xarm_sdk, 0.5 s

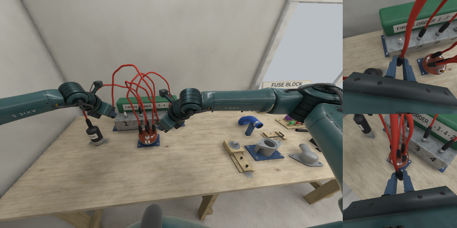R 492 -21 177, 46 40 -79, 75 -65 12, 17. L 606 215 182, 60 -15 -78, -43 -89 -16, 17. Base. Camera 117 -12 502, 81 -11 -58, -13 -99 0
right.set_servo_cartesian([492.4, -21.0, 177.2, 171.5, -36.7, 54.4])
right.set_gripper_position(131)
left.set_servo_cartesian([606.5, 215.2, 182.0, -168.8, -36.9, -32.7])
left.set_gripper_position(131)
base.move(0.0, 0.0, 0.0)

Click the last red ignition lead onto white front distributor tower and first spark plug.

right.set_servo_cartesian([541.9, 43.0, 153.6, 179.2, -49.1, 45.3])
right.set_gripper_position(0)
left.set_servo_cartesian([699.9, 197.3, 184.4, -177.7, -48.8, -18.5])
left.set_gripper_position(0)
base.move(-0.1, 0.0, 0.0)
